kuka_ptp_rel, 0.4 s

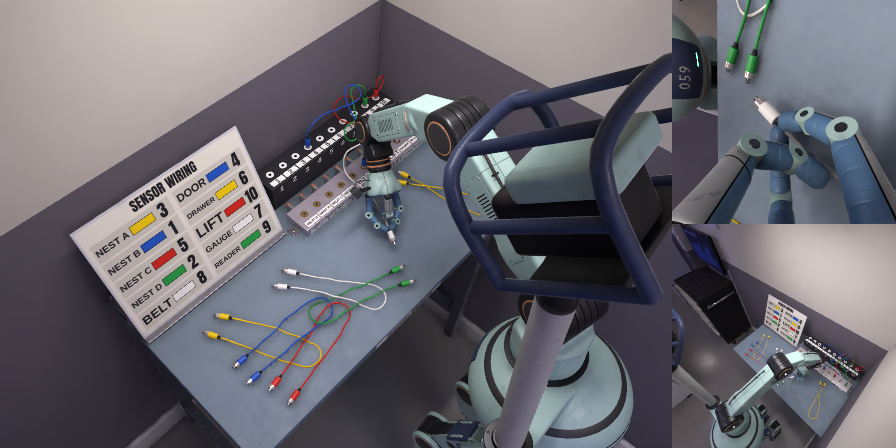R joints 13 50 79 13 83 11, 425 -52 42, -55 33 -76, 66 -39 -64, 13, tips 0 28 103, 7 -1 141, -8 -1 141. Torso joints 287. Base. Camera -89 673 1240, 41 -43 -80, -72 -70 0

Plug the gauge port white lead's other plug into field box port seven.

PTP_REL {A1 -0.05, A2 -9.95, A3 1.22, A4 -3.00, A5 -4.78, A6 4.56}
GRIP(13.5)
